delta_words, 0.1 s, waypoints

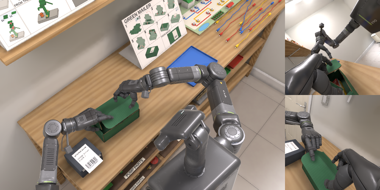R -65 1017 704, -25 95 -18, -91 -16 37, 35, tips 15 12 124, 15 81 125, 6 43 74, -10 40 66, -21 39 60. L -149 1063 625, 55 77 33, -71 64 -29, 51, tips 15 -2 125, 15 -92 126, 6 -44 74, -10 -40 66, -21 -39 60. Base. Camera 2018, 1 81 59, 100 -2 0

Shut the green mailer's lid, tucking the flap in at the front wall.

R left 12 up 1 near 9 tipnear 1 cw 13 tipright 6t500500500i500500500m500501500r500500501l500500500 L down 1 tipaway 0t501500500i500500500m500501499r500500500l500500500 B500500500
